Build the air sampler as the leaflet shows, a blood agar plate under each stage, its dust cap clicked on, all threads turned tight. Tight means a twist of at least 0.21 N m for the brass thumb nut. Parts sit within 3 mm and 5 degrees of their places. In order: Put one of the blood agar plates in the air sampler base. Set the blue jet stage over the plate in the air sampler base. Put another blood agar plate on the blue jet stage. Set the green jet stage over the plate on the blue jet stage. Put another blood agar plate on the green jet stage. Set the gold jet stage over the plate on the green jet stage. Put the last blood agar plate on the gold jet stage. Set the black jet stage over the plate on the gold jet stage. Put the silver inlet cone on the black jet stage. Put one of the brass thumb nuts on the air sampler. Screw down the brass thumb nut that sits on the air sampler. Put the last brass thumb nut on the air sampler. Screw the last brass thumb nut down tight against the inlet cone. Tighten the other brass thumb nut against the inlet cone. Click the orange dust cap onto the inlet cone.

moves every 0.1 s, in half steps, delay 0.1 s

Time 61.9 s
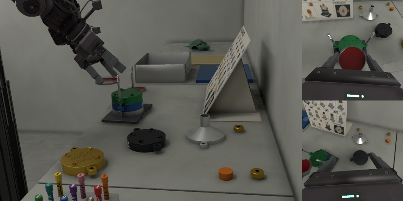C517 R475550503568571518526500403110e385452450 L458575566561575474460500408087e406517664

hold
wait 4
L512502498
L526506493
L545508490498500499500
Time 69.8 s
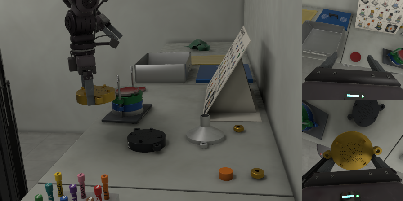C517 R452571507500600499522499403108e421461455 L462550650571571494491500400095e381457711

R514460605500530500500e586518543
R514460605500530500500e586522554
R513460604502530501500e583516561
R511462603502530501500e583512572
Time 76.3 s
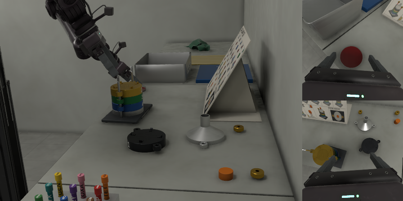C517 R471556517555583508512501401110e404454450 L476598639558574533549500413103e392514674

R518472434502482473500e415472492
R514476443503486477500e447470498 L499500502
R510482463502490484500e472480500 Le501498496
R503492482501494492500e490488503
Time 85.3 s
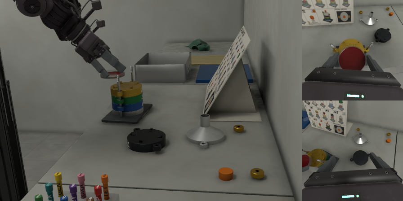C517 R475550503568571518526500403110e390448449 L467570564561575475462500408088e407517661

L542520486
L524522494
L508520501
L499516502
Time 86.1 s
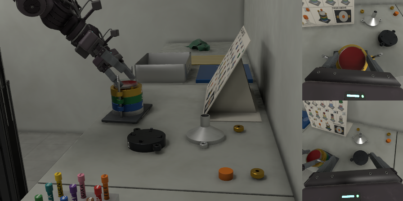C517 R475550503568571518526500403110e390448449 L475577561561575474461500408095e408519656

hold
hold
hold
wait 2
R503500497499498504500 L490484504
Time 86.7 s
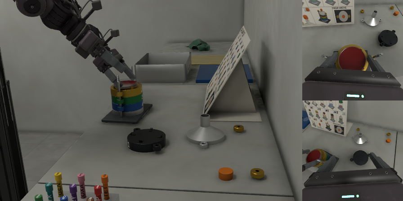C517 R475550503568571518526500403110e390448449 L475578561561575474461500408095e408519656

R508504490496498509500 L479468509
R510524487495496517500 L458456518e493494528
R510544487492494525500 L443448529e493488538
R510560485490492530500 L455444538500498500500
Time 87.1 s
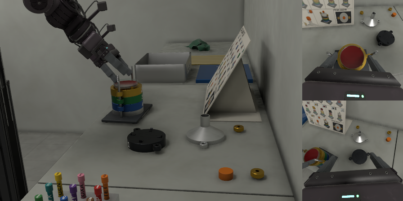C517 R477554501561578518528500404110e394450449 L468570564561575474461500408095e407517663

R508570484489492532500 L483444549500496500500
R508576484489492532500 L522460565501494498500
R508576486487492532500 L555476578499492497500
R506576485487492533500 L566486584499492497500
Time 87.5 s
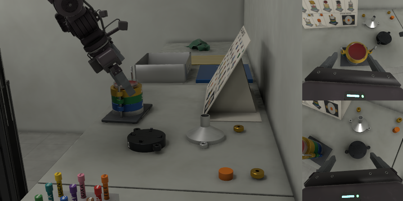C517 R480570497539591514534500406110e412456451 L469560576562574476464500407095e404512674

R504574484487492533500 L564486588499492497500e459490533
R504572484487492532500 L556486593499490497500
R502568484486492529500 L541486598499488497500
R503558486488494525500 L523484604499488497500
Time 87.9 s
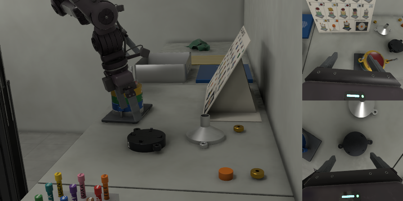C517 R481587493515599507540500408110e430465460 L482558595565573480471500404095e395508682

R504544491490494520500 L507484606501488498500e459462550
R500530494493496512500 L490484608501490498500
R498518495495498507500 L471484605499490497500
L456486601499488497500
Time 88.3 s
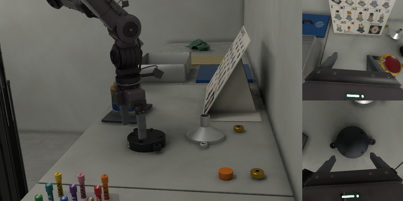C517 R482596491502600501543500410110e438470467 L483554618567572486479500402095e386496695

R498500499497500501500 L447488595499488497500
L444488587501490498500
L442488582501492498500
L444490570501494498500
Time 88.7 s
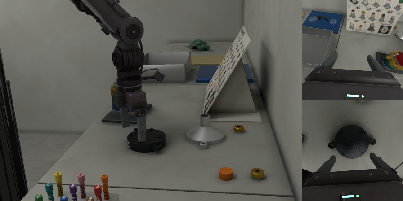C517 R482597491500600500543500410110e439470467 L472551639569571491487500401095e379472708

L453492554501494498500
L466496538
L479496526501496498500
L489498513
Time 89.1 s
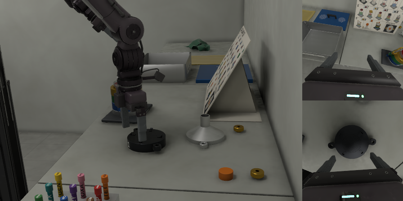C517 R482597491500600500543500410110e439470467 L463550649570571493490500400095e380458711

hold
hold
hold
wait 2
R498498499
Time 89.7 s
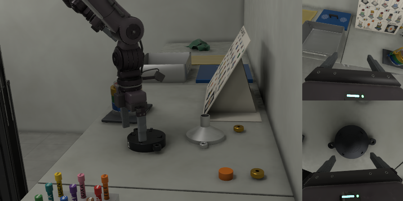C517 R482597491500600500543500410110e439470467 L462550650571570494491500400095e380458711

L498500499
R498498499
hold
hold
R504510501502500501500
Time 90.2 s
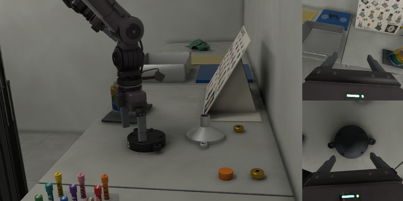C517 R482597491500600500543500410110e439470467 L462550650571570494491500400095e380458711

R507524505
R509538506
R509542506
R509530506
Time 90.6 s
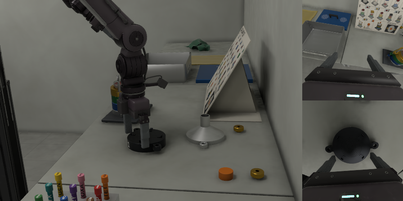C517 R484603491500600501543501410110e441474471 L462550650571570494491500400095e380458711

R508516507
R505506504e512504513
hold
hold
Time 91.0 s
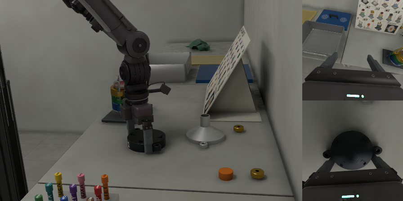C517 R486607492500600501543500410110e444477475 L462550650571570494491500400095e380458711

R498498499500500500485
hold
hold
hold
hold
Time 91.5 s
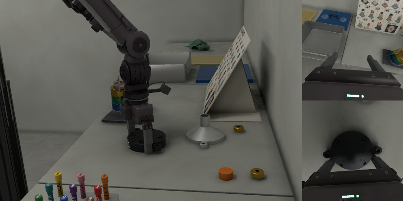C517 R486607492500600501543501410108e444477475 L462550650571570494491500400095e380458711

hold
R497486507500502500500
R494468515500506500500
R492444527500510500500
R486424535500514500500
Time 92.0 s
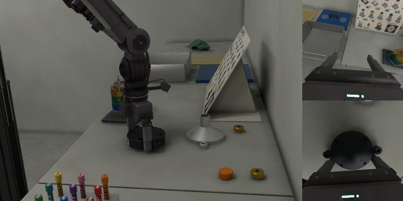C517 R485602494500600500540500409108e443473472 L462550650571570494491500400095e380458711

R484412541500518500500
R482408545500520500500
R483408547500520500500
R482410551500520500500
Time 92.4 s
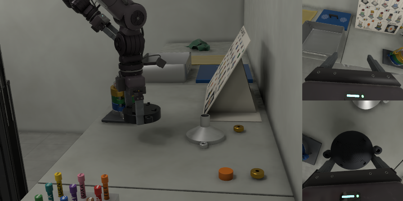C517 R482583504500600500527500404108e439465465 L462550650571570494491500400095e380458711

R479418558500520500500
R475426568499520502500e513480505
R471440579501522503500e526486517
R470452587502522501500
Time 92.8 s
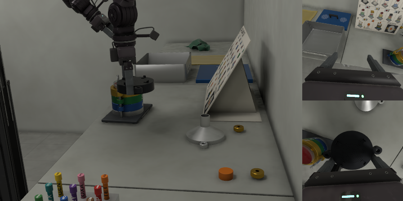C517 R478566517500600500512500401108e440461466 L462550650571570494491500400095e380458711

R466466590500522500500
R465478594500522500500
R464488597500522500500
R464494597500522500500
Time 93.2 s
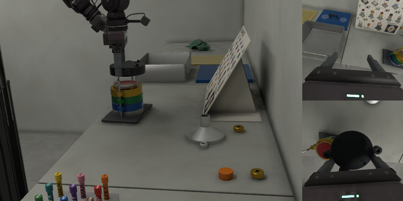C517 R471560537499600500495500400108e449464475 L462550650571570494491500400095e380458711

R464498596502520501500e549516571
R466502590502520501500e550502576
R472506575500518500500e541504570
R477510558500516500500e527514558
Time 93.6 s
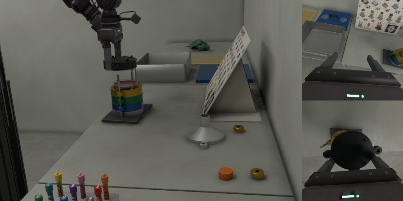C517 R464561558499600501480500402108e459466490 L462550650571570494491500400095e380458711

R483512536501510498500e513516537
R490512520503506499500e506512524
R495508507
hold
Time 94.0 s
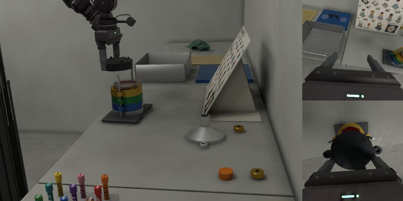C517 R461564565499600501473501404108e461469496 L462550650571570494491500400095e380458711

hold
hold
R499498497498500499500
hold
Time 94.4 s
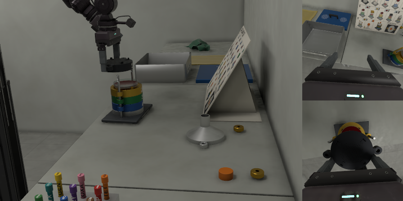C517 R461564565499600501473501404108e461469496 L462550650571570494491500400095e380458711

hold
hold
hold
R497496497
hold
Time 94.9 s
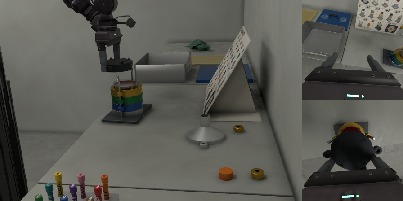C517 R461564565499600501473500404108e461469496 L462550650571570494491500400095e380458711

hold
R499498497
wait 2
R511500494
R523502492501502498500
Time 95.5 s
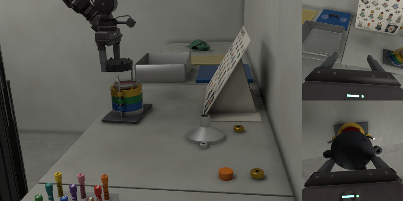C517 R462564565499600500473500404108e461468496 L462550650571570494491500400095e380458711

R530504490
R528508490
R517512494
R505514498
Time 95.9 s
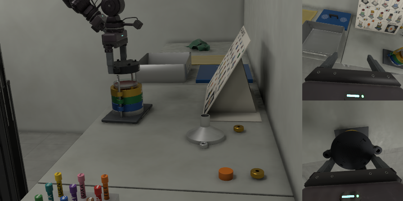C517 R468566563499600501472501404108e461468495 L462550650571570494491500400095e380458711

R499514497
R497516497
R496524499
R498532499
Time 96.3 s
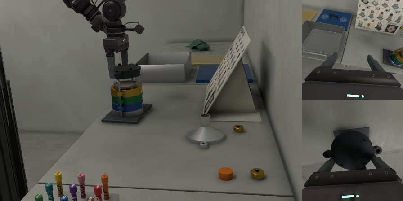C517 R468571563499600501472501404108e461471496 L462550650571570494491500400095e380458711

R499534497
R499530497
R499524497
R496518499502500501510
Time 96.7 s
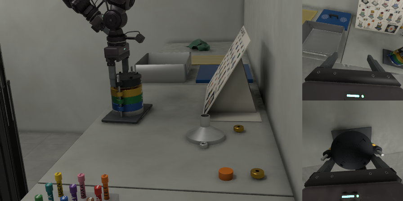C517 R468578563499600501472501404108e460475498 L462550650571570494491500400095e380458711

R497508497
R499500497
hold
R499500497501500498500
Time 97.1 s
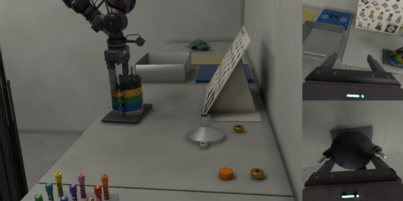C517 R468579563499600501472501404110e460475498 L462550650571570494491500400095e380458711

hold
hold
R498498499
hold
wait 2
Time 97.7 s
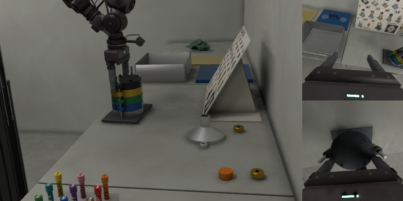C517 R468580563499600501472501404110e460475497 L462550650571570494491500400095e380458711

R487490501
R474476505
R464454505
R462434502499500497500
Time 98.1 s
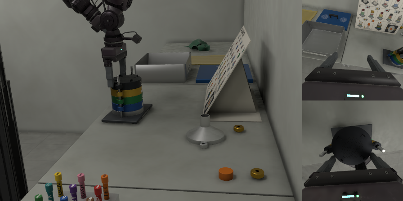C517 R463574565500600502472501404110e460474496 L462550650571570494491500400095e380458711

R491426486497500490500e506460485
R525432465495500485500
R553462442493500480500
R571492429494500478460
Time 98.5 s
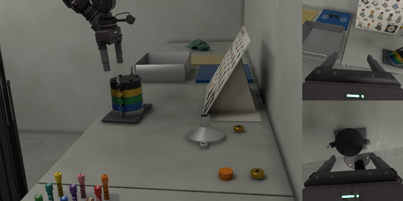C517 R467561558510599498472501404110e459466490 L462550651571570494491500400095e380458711

R579510426492500477460
R579516426492500476460 L497498497
R576520427492500476460
R574520426492500476460
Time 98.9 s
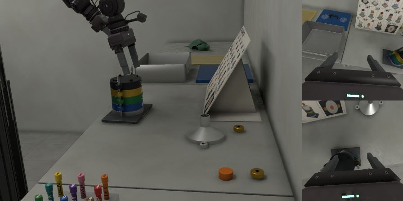C517 R485564542528596493472501404077e454464481 L462550650571570494491500400095e380458711

R574520428492500476473e481492471
R576520429494500476500
R578518428494500476500
R576518427492498476500
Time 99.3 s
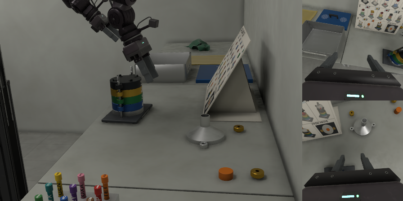C517 R502569527544589488472500404050e450463475 L462550650571570494491500400095e380458711

R573524430493498474500
R572530432493500474500
R568536437492500476500
R563542445494498476500e503532514
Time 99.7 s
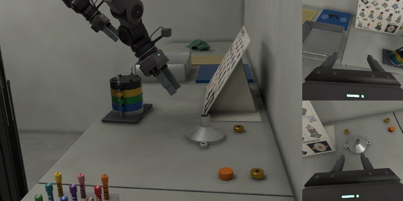C517 R519576511560578483473499404050e448465475 L462550650571570494491500400095e380458711

R549544457495498479500e503540519
R534540468497500481500e503542520
R520530482499500487500e500536517
R509522493498500493500e500528515
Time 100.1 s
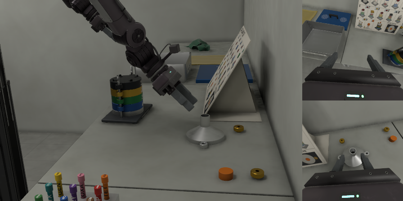C517 R527584503569569481473500404050e448474478 L462550650571570494491500400095e380458711

R503510497e501516509
hold
R497500501
hold
hold
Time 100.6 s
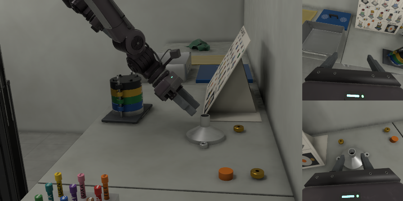C517 R528586503570569480473500404050e448475479 L462550650571570494491500400095e380458711

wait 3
R499498502
hold
R497498501501500498500
hold
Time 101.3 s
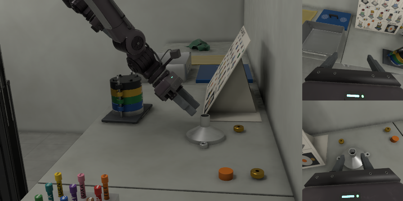C517 R528586503570568480473500404050e448476479 L462550650571570494491500400095e380458711

hold
R510506496
R524516492500498500500
R533526492
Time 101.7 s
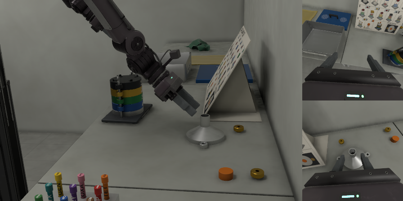C517 R530587503571568481473500404050e449477481 L462550650571570494491500400095e380458711

R532532491
R520528493
R508520497
R501510498
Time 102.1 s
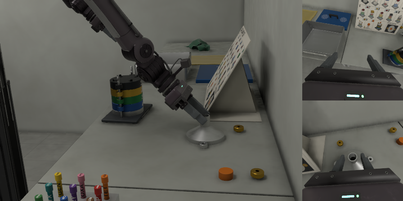C517 R536594501571568481474500403050e451483487 L462550650571570494491500400095e380458711

R498502499
hold
R498498499500500500493
hold
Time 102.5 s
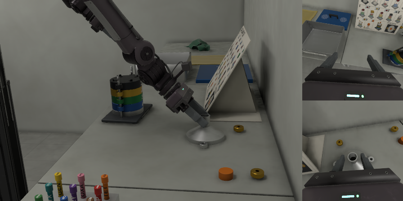C517 R536595501571568481474500403050e451483487 L462550650571570494491500400095e380458711

hold
hold
R498498499
R498498499500500500493
hold
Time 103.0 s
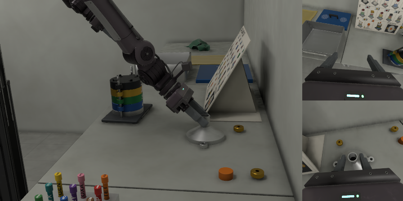C517 R536595501570568481474500403036e451483487 L462550650571570494491500400095e380458711

R498498499500500500493
hold
R498498499500500500493
hold
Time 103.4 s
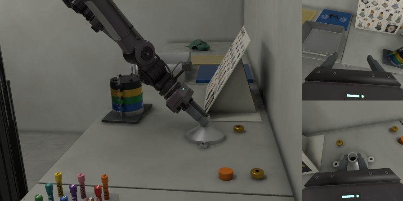C517 R536595501570568481474500403027e451483487 L462550650571570494491500400095e380458711

hold
hold
R498498499500500500493
R498498499500500500504
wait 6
R491486507
R481470516
R464452531
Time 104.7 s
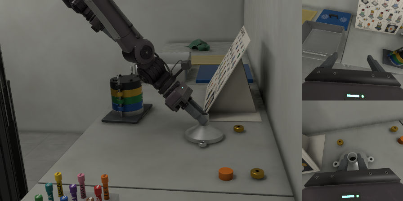C517 R534592503570569481474500403027e450481485 L462550650571570494491500400095e380458711

R448442544500502500500
R437436555
R433436560501502498500
R432440563
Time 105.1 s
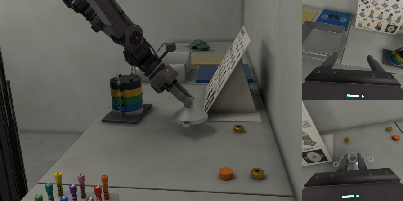C517 R522579514570568480473500404027e448473477 L462550650571570494491500400095e380458711

R429444564500504500500
R430442563
R430442563500502500500
R430444563500502500500
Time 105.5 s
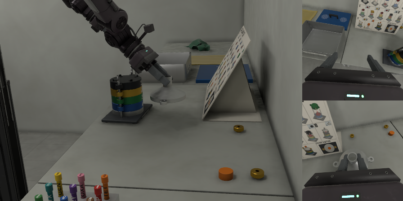C517 R507566528570569479471500404027e445473473 L462550650571570494491500400095e380458711

R427444564500504500500
R429444564
R429444564
R430444563500502500500
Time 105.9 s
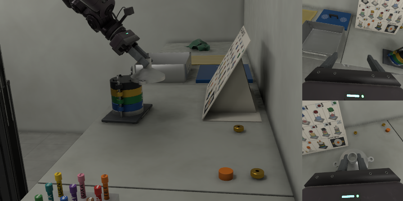C517 R491554543569569478469500405027e437486474 L462550650571570494491500400095e380458711

R430446563501504498500
R427462566501504498500
R427480566
R437504557500502500500
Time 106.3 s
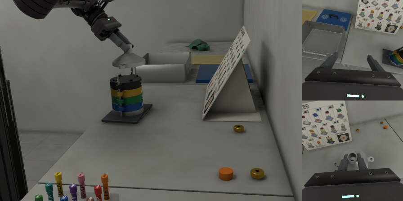C517 R475546557569569476467500405027e430501483 L462550650571570494491500400095e380458711

R453522544500502500500
R468528526
R482522512
R490512503
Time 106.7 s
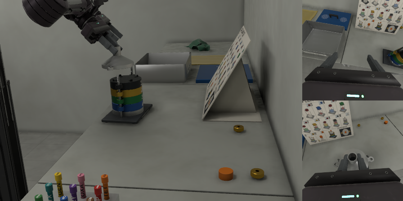C517 R468551564569568475466500406027e432505490 L462550651571570494491500400095e380458711

R496504499
hold
hold
hold
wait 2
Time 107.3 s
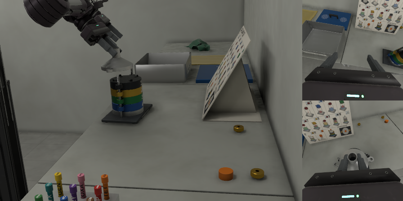C517 R468552564568569476467500406027e433505490 L462550650571570494491500400095e380458711

R497500497
hold
hold
R497498497
hold
hold
hold
R499498497
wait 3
R506498496
R516498493
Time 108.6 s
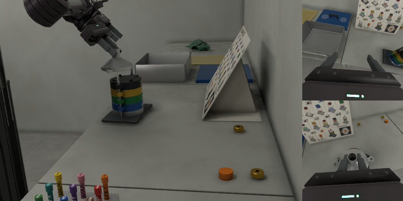C517 R468552564568569476467500406027e433505490 L462550650571570494491500400095e380458711

R524500488
R527500487
R522498489
R514500493
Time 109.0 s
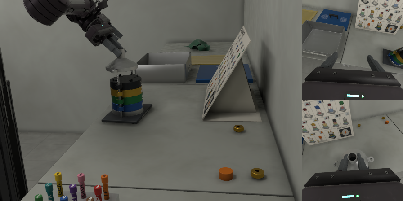C517 R474552562568569476467500406027e433503488 L462550650571570494491500400095e380458711

R504504495
R499510497
R499514497
R499518497
